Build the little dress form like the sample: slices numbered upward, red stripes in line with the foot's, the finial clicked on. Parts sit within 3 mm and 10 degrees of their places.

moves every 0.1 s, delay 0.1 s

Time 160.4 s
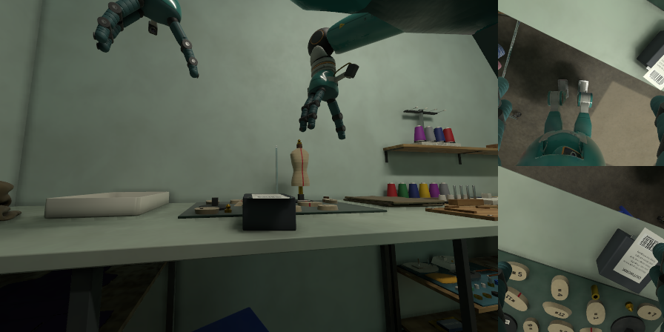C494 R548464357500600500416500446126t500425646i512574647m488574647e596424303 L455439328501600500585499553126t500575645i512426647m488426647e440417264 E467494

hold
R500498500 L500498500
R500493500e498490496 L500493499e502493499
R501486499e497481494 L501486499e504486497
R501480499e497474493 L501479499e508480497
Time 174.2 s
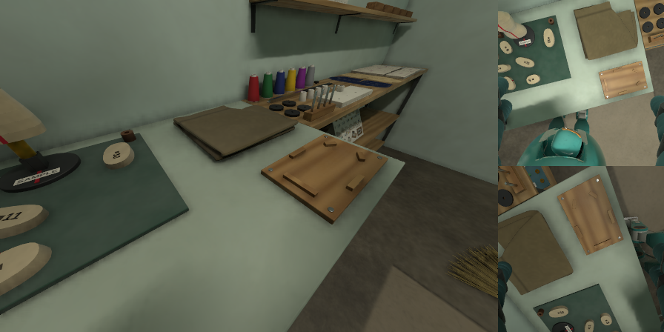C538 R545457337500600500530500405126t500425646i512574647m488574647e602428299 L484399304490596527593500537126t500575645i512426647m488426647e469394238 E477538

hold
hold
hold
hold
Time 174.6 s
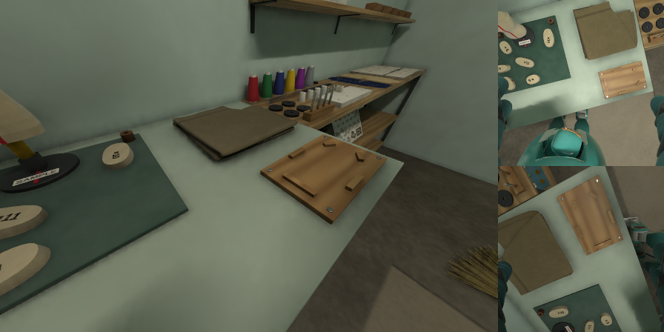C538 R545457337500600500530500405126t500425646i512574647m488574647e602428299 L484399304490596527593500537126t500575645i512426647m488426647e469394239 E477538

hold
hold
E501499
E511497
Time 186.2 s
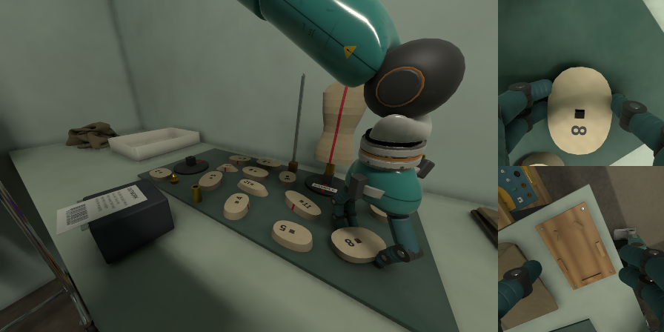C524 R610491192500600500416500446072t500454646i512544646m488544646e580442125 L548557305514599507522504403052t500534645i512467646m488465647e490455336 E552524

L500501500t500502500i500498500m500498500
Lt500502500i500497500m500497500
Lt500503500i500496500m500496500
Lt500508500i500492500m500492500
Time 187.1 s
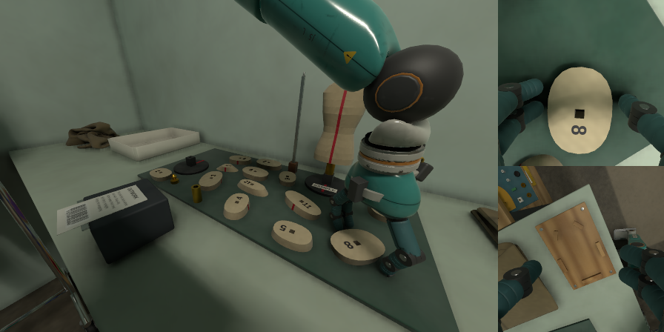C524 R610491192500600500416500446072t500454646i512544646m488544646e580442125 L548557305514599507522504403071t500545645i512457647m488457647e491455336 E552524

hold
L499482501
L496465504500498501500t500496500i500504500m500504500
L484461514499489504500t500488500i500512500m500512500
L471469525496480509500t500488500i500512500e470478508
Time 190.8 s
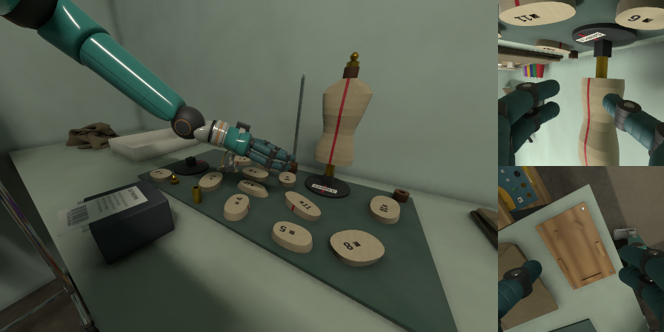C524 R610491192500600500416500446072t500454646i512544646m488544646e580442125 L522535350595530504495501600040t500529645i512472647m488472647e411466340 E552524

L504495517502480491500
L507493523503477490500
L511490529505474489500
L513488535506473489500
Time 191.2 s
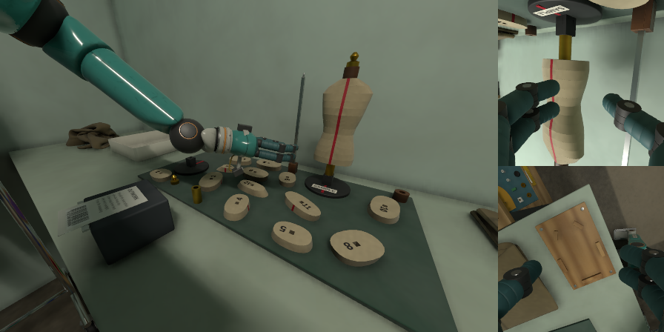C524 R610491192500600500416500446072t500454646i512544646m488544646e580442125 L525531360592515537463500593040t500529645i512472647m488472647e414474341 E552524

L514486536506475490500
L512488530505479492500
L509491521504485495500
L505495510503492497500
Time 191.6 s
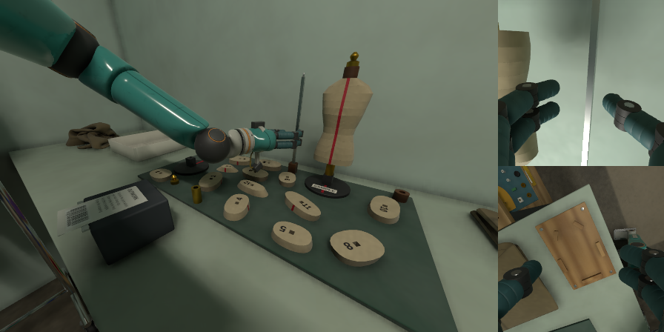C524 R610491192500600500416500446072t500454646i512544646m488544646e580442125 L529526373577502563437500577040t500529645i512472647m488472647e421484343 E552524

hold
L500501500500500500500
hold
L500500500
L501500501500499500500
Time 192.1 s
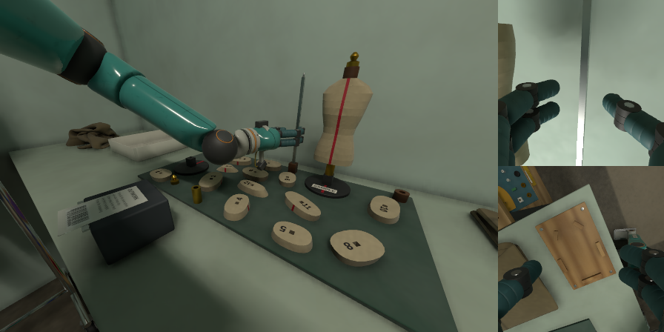C524 R610491192500600500416500446072t500454646i512544646m488544646e580442125 L530526374576500565435499576040t500529645i512472647m488472647e422485343 E552524

L504501503500494500500
L508502506500489499500
L511503508500488499500
L511502510500491500500
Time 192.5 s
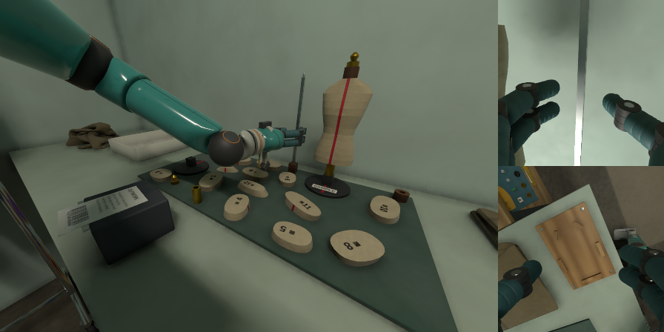C524 R610491192500600500416500446072t500454646i512544646m488544646e580442125 L532526376569500573427500569040t500529645i512472647m488472647e428491344 E552524

L510501509
L508500507500498500500
L505500504
hold
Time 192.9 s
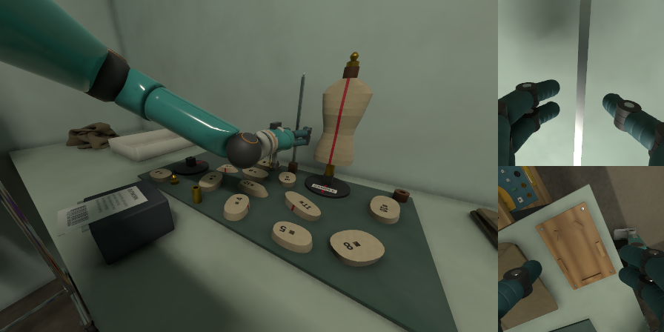C524 R610491192500600500416500446072t500454646i512544646m488544646e580442125 L535527379564500577423500564040t500529645i512472647m488472647e432493344 E552524

L500500500
Lt500495500i500505500m500505500
hold
Lt500495500i500505500
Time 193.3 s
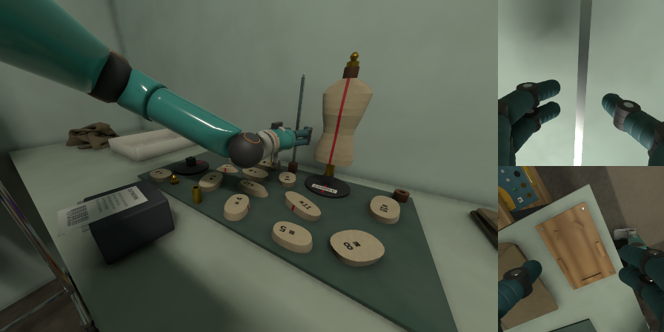C524 R610491192500600500416500446072t500454646i512544646m488544646e580442125 L536527380564500577423500564034t500526645i512475647m488475647e432493344 E552524

Lt500495500i500505500m500505500
Lt500495500i500505500m500505500
Lt500495500i500505500m500505500
Lt500495500i500505500m500505500
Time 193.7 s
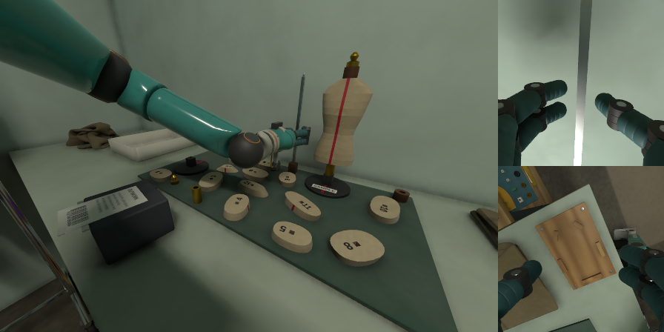C524 R610491192500600500416500446072t500454646i512544646m488544646e580442125 L536527380564500577423500564023t500520645i512481647m488480647e432493344 E552524

Lt500495500i500505500m500505500
Lt500495500i500505500m500505500
Lt500495500i500505500m500505500
Lt500495500i500506500m500505500
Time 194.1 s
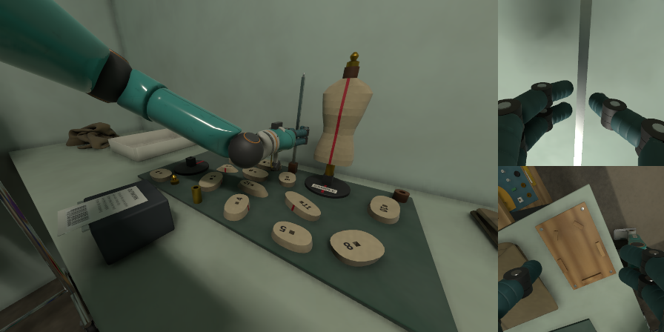C524 R610491192500600500416500446072t500454646i512544646m488544646e580442125 L536527380564500577423500564012t500515645i512486647m488486647e432493344 E552524

Lt500495500i500506500m500505500
Lt500495500i500506500m500505500
Lt500501500i500501500m500505500
Lt500493497i500506497m500505498
Lt500481490i500515492m500513493
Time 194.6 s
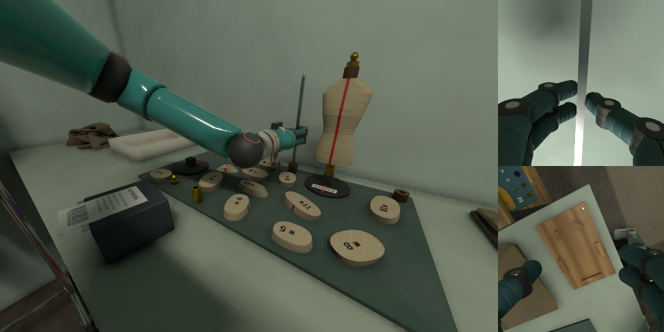C524 R610491192500600500416500446072t500454646i512544646m488544646e580442125 L536527380564500577423500564006t500513646i512490648m488490647e432493344 E552524

Lt500471483i500522488m500520489
Lt500470481i500523487m500522488
Li500523488
hold
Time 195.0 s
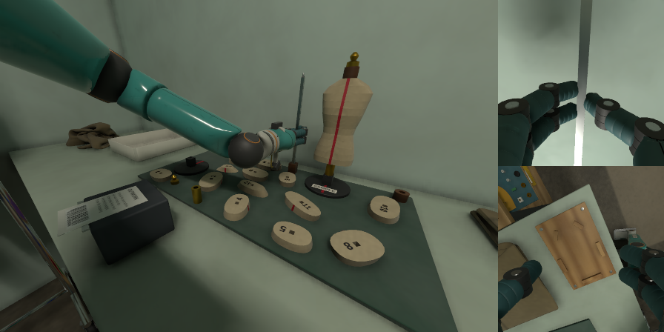C524 R610491192500600500416500446072t500454646i512544646m488544646e580442125 L536527380564500577423500564001t500510645i512491646m488491646e432493344 E552524

Lt500472483
hold
hold
L500484500
L498469500
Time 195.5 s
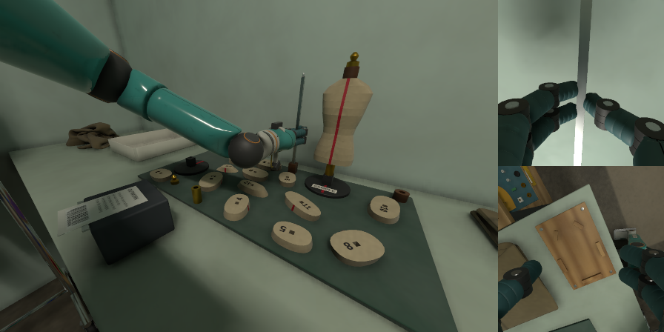C524 R610491192500600500416500446072t500454646i512544646m488544646e580442125 L535525379564500577423500564001t500510645i512491646m488491646e432492344 E552524

L486462502
L471468503
L456479505
L447491506
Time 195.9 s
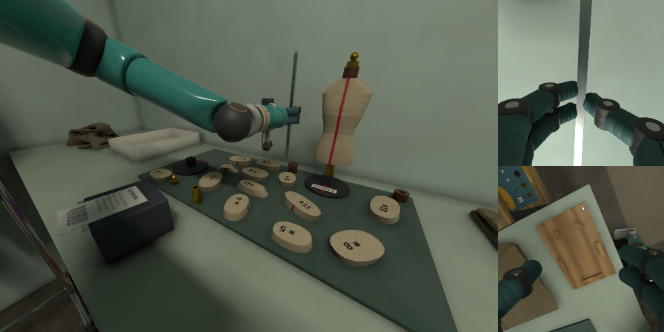C524 R610491192500600500416500446072t500454646i512544646m488544646e580442125 L524512381564500577423500564001t500510645i512491646m488491646e421478344 E552524

L443497506
L442497507500500501500
L442497507
L442497507
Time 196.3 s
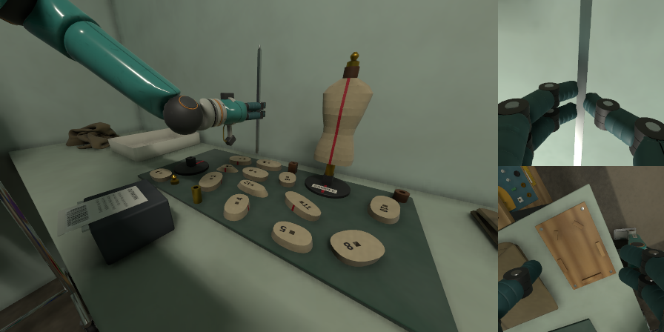C524 R610491192500600500416500446072t500454646i512544646m488544646e580442125 L499510384564501577423499564001t500510645i512491646m488491646e407459337 E552524

L443498506
L443498507500500500500
L443499507
L442500507
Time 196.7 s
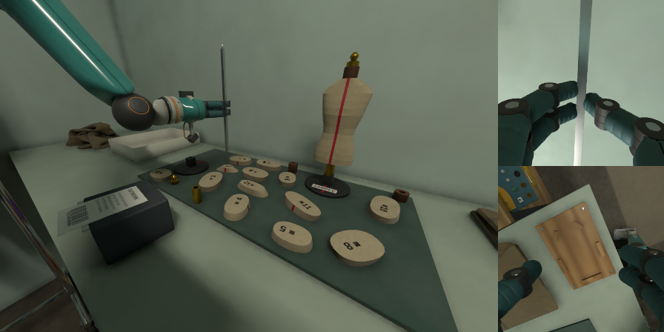C524 R610491192500600500416500446072t500454646i512544646m488544646e580442125 L475510387564501576424499564001t500510645i512491646m488491646e403444329 E552524

L443503507499500500500
L446505506
L457506505500500500500
L470505503
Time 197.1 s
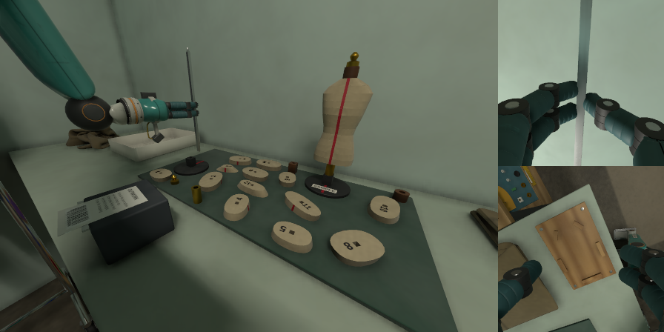C524 R610491192500600500416500446072t500454646i512544646m488544646e580442125 L453512389565502576424499565001t500510645i512491646m488491646e403439327 E552524

L484503502
hold
hold
hold
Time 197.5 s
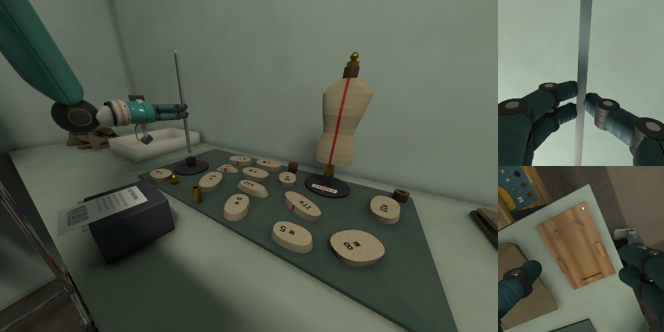C524 R610491192500600500416500446072t500454646i512544646m488544646e580442125 L448513390565502576424499565001t500510645i512491646m488491646e403439327 E552524

L501501499500498500500
L500503499500496500500
L500505499500494499500
L500505498500494499500
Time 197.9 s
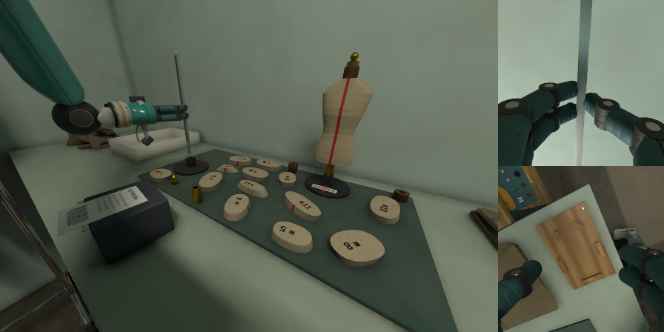C524 R610491192500600500416500446072t500454646i512544646m488544646e580442125 L448514390561501579421500561001t500510645i512491646m488491646e403440328 E552524

L500505498500494499500
L500505499500495499500
L500506500500496500500
L500506500500498500500
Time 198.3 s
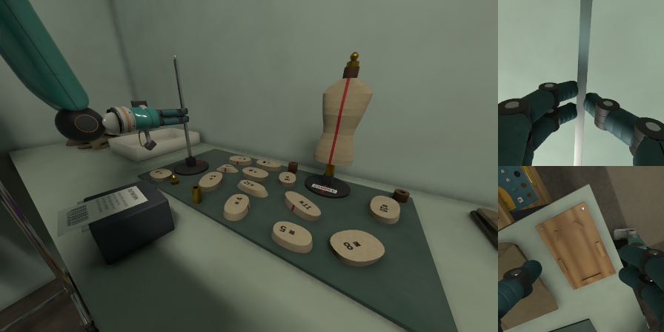C524 R610491192500600500416500446072t500454646i512544646m488544646e580442125 L448516389555501584416500555001t500510645i512491646m488491646e403443328 E552524

L500506499
L500505500
L500505500
L500505500
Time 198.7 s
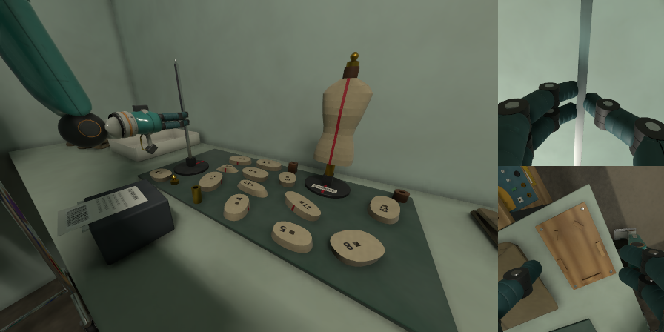C524 R610491192500600500416500446072t500454646i512544646m488544646e580442125 L448519389554501584416500554001t500510645i512491646m488491646e402445329 E552524

hold
hold
hold
L500503499
L500506499
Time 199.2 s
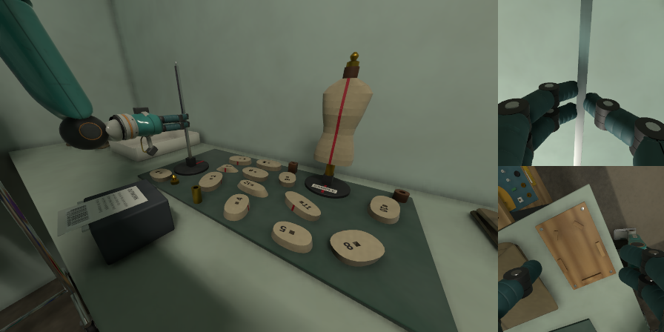C524 R610491192500600500416500446072t500454646i512544646m488544646e580442125 L448519389554501584416500554001t500510645i512491646m488491646e402447330 E552524

L500508500
L500509500
L500509500
L500507500t500479488i500518491m500518491
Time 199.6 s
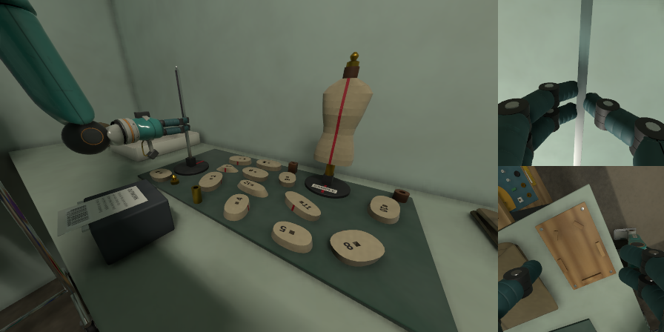C524 R610491192500600500416500446072t500454646i512544646m488544646e580442125 L448523389554501584416500554001t500510645i512491646m488491646e402450331 E552524

L500505500t500492497i500507498m500506498
Lt500501500i500499500m500499500
Lt500502500i500498500m500498500
Lt500503500i500497500m500497500
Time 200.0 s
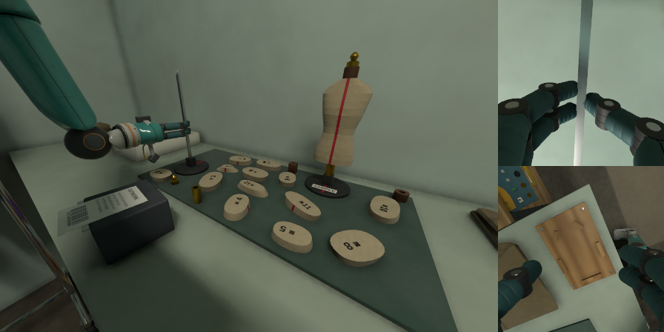C524 R610491192500600500416500446072t500454646i512544646m488544646e580442125 L448525389554501584416500554005t500512645i512490647m488490647e401451331 E552524

Lt500503500i500496500m500496500
Lt500509500i500491500m500491500
Lt500507500
hold
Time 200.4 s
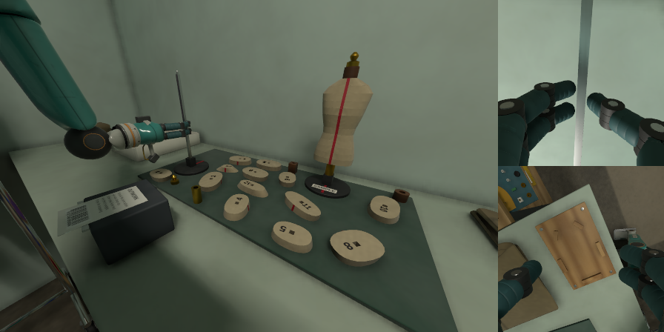C524 R610491192500600500416500446072t500454646i512544646m488544646e580442125 L448525389554501584416501554016t500517645i512484647m488484646e401451331 E552524

hold
Lt500501500
hold
hold
hold
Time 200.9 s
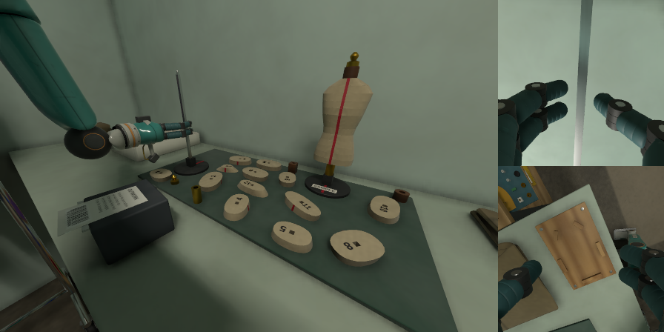C524 R610491192500600500416500446072t500454646i512544646m488544646e580442125 L448525389554501584416501554024t500521645i512480647m488480646e402451331 E552524

hold
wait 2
L493501485499503501500t500504500i500496500m500496500
L488502472497506502500
L493505470493513505500m500497500
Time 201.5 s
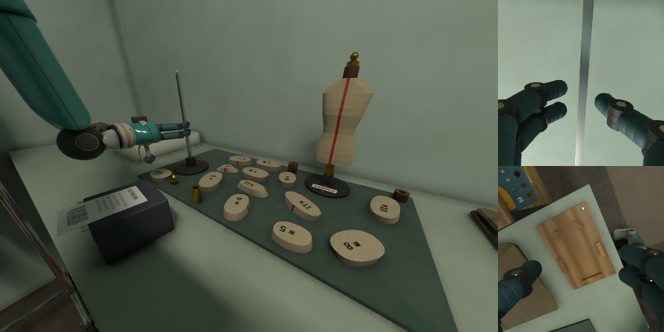C524 R610491192500600500416500446072t500454646i512544646m488544646e580442125 L446525383558503582418500558029t500524645i512477647m488477647e401449330 E552524

L503509476490520509500
L508512478488524511500
L510512478489525512500
L510511479490525513500
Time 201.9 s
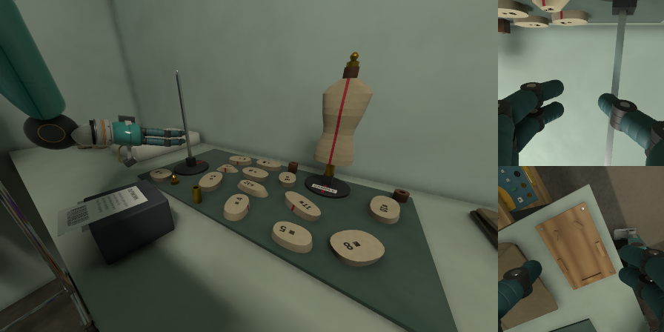C524 R610491192500600500416500446072t500454646i512544646m488544646e580442125 L449530372578524557441500581032t500525645i512476647m488476647e403442328 E552524

L510511479492524514500
L511511478493524515500
L511511479494524515500
L510511479495525515500
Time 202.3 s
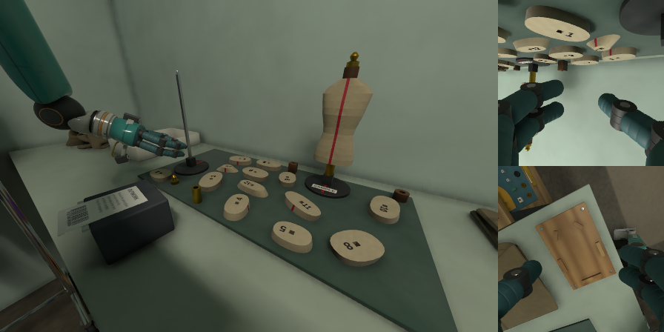C524 R610491192500600500416500446072t500454646i512544646m488544646e580442125 L453535362585547524473500596032t500525645i512476647m488476647e405436327 E552524

L511512478497525516500
L512512478499524516500
L512511478500524516500
L511511478501525516500
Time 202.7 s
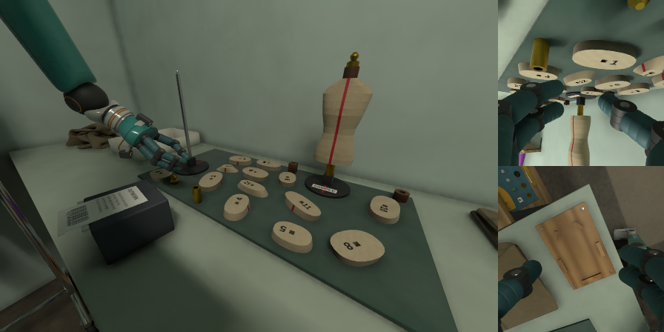C524 R610491192500600500416500446072t500454646i512544646m488544646e580442125 L458541352575566494508500600032t500525645i512476647m488476647e408434327 E552524

L511511479502523515500
L510509483503519512500e506497501
L507506487503514509500e505498501
L504503493502508505500
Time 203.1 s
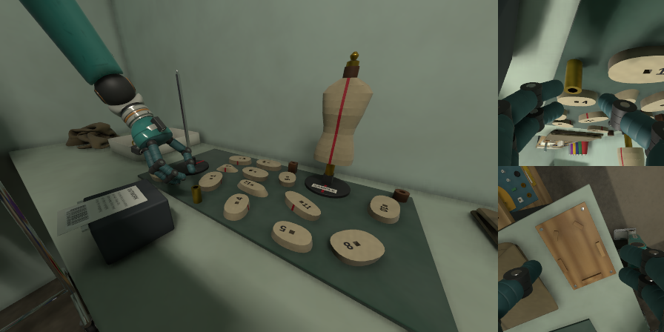C524 R610491192500600500416500446072t500454646i512544646m488544646e580442125 L461545345557579478536500593032t500525645i512476647m488476647e411432328 E552524

hold
hold
hold
L505506496
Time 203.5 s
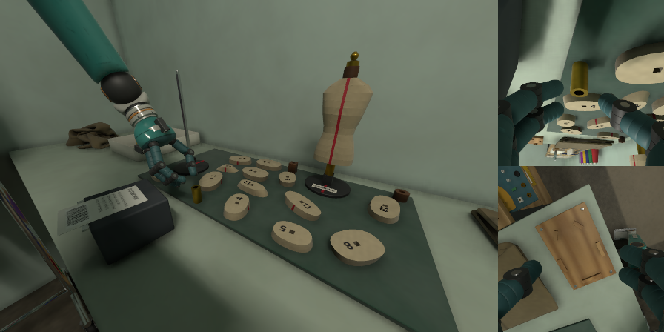C524 R610491192500600500416500446072t500454646i512544646m488544646e580442125 L462545344555580477538500592032t500525645i512476647m488476647e412432328 E552524

L511512493
L511516494499499500500
L509516495
L506513497
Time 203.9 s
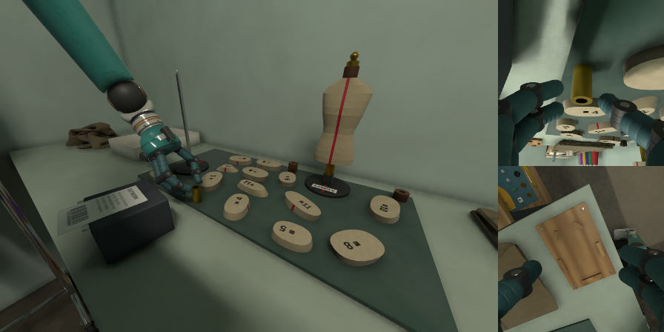C524 R610491192500600500416500446072t500454646i512544646m488544646e580442125 L466551341556580477537501593032t500525645i512476647m488476647e409438330 E552524

L504510498t500496500i500505500m500504500
L502506500i500506500m500505500
Lt500496500
Lt500496500i500506500m500505500
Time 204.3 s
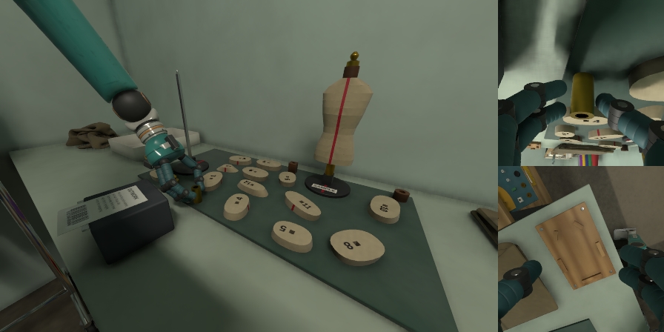C524 R610491192500600500416500446072t500454646i512544646m488544646e580442125 L467554341556580477537501593024t500521645i512481647m488480647e408441331 E552524

Lt500496500i500506500m500505500
Lt500496500i500506500m500505500
Lt500496500i500506500m500505500
Lt500501500i500501499m500505500
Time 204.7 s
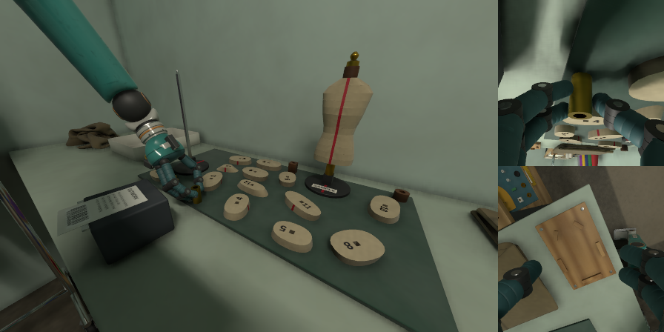C524 R610491192500600500416500446072t500454646i512544646m488544646e580442125 L467554341556580477537501593016t500519646i512485647m488485647e408441331 E552524

Lt500496498i500504498m500503499
Lt500487495i500510496m500508497
Lt500479491i500515494m500513494
Lt500478490i500516493m500515493
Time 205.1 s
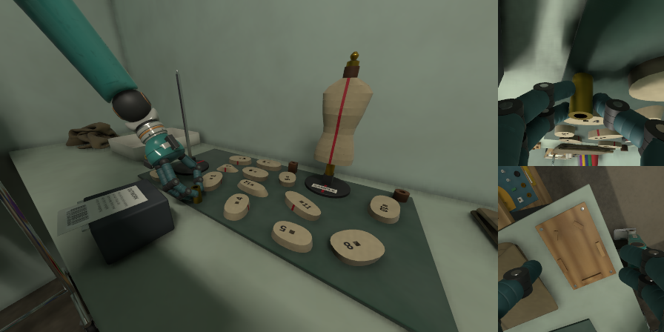C524 R610491192500600500416500446072t500454646i512544646m488544646e580442125 L467554341556580477537501593013t500517645i512487646m488486647e408441331 E552524

L500498500m500516493
L500484501
L499467503500499500500t500481492
L496453510501496501500i500515494m500517492
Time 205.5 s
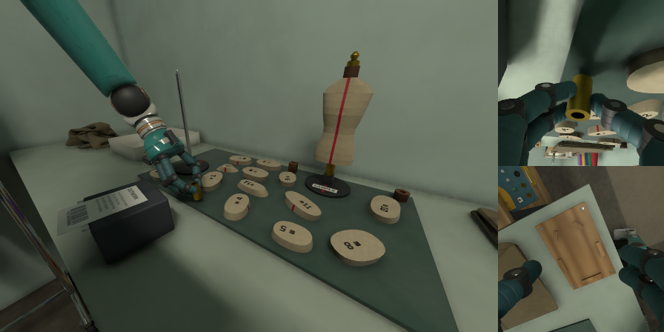C524 R610491192500600500416500446072t500454646i512544646m488544646e580442124 L467547342556580477537501593011t500515644i512488646m488486647e411434329 E552524

L493445516501493502500
L492444521501491502500
L492444523501490503500
L492445523500490503500e504471468
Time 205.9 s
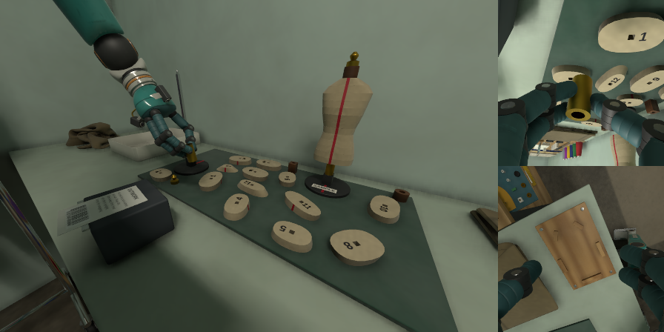C524 R610491192500600500416500446072t500454646i512544646m488544646e580442125 L463524350555582486525500597011t500516645i512489646m488486646e420415316 E552524

L492445522500491503500e490481468
L490445523500491503500e475491470
L490445523500490503500e466501473
L491445523500490503500e466507480
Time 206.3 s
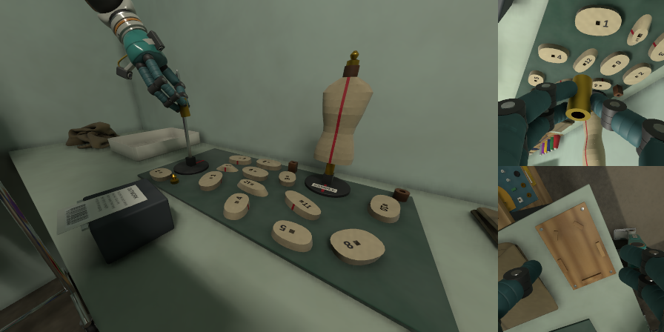C524 R610491192500600500416500446072t500454646i512544646m488544646e580442125 L460499360553585494511500599011t500516645i512489646m488486646e410409303 E552524

L491447524500490503500e476508488
L491448528500490503500e482510497
L489454532500490503500e486515509
L485466541500491503500e490521522
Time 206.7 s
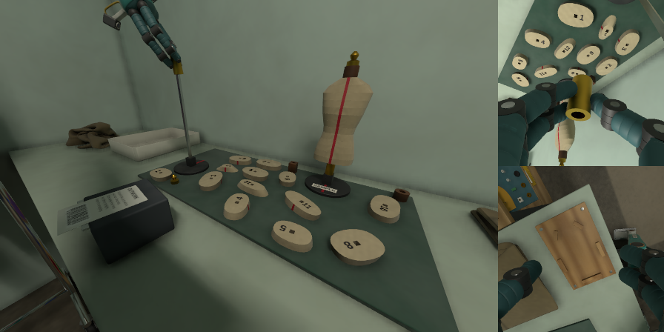C524 R610491192500600500416500446072t500454646i512544646m488544646e580442125 L455477372549587501496500600011t500516645i512489646m488486646e402414302 E552524

L482480547500491503500e499522531
L485495541499493502500
L490502530500496501500
L495502516
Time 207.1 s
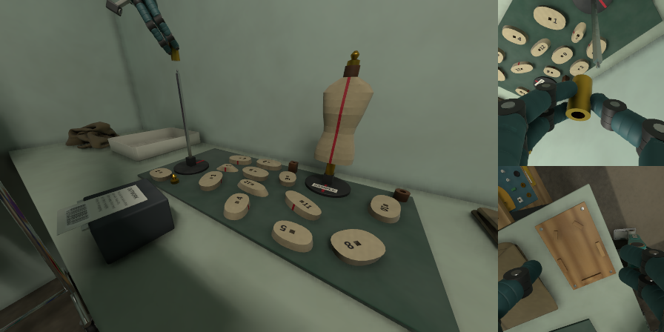C524 R610491192500600500416500446072t500454646i512544646m488544646e580442124 L449473389546589505487501599011t500516645i512489646m488486646e403422313 E552524

hold
hold
hold
L500504501496500501500
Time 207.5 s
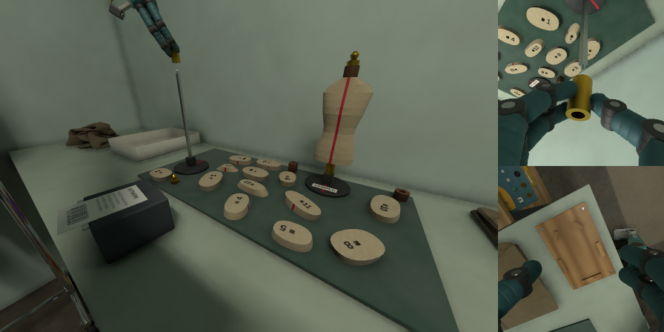C524 R610491192500600500416500446072t500454646i512544646m488544646e580442125 L448473390546589506486500599011t500516645i512489646m488486646e403423314 E552524

L499508502493500501500
L499511502494500501500
L500509501
L500508500499500500500
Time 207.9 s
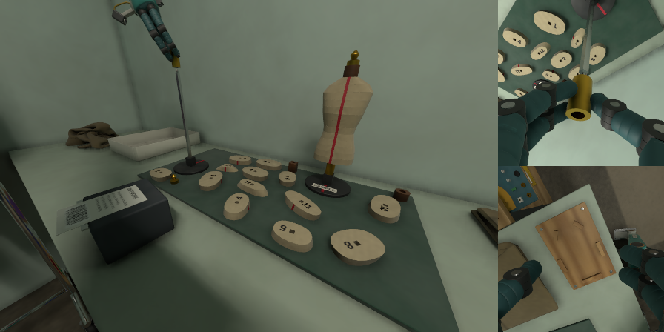C524 R610491192500600500416500446072t500454646i512544646m488544646e580442124 L448477391544590499486508599011t500516645i512489646m488486646e404426318 E552524

L500509500
L500510500
L500512500
L500519500
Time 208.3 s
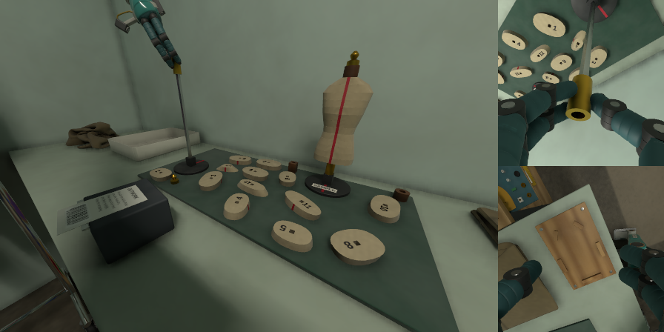C524 R610491192500600500416500446072t500454646i512544646m488544646e580442125 L448481391544590499486508599011t500516645i512489646m488486646e404427319 E552524

L500527500
L500532499
L500533499i500514494m500518491
L500536500t500484493i500512496m500516493
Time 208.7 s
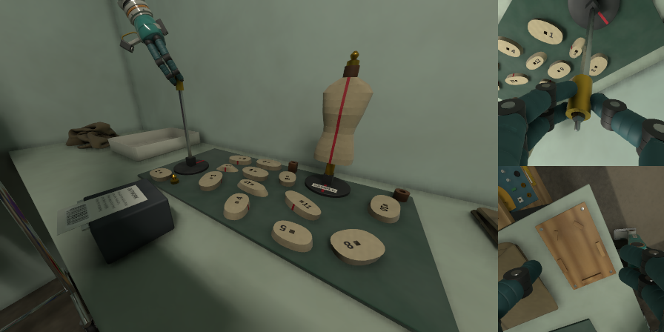C524 R610491192500600500416500446072t500454646i512544646m488544646e580442125 L448494391545589499486508599011t500516645i512489646m488486646e403429320 E552524

L500538500t500487495i500509497m500513494
L500540500
L500542500
L499543500
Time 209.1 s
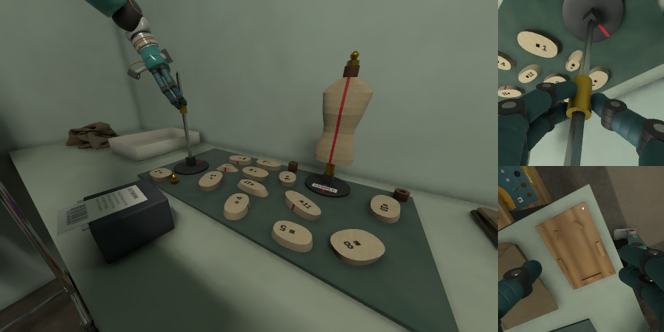C524 R610491192500600500416500446072t500454646i512544646m488544646e580442125 L448511391545589499486508599011t500516645i512489647m488487646e403434324 E552524

L499542499
L500542499t500486494
L500542500
L500542500t500487495
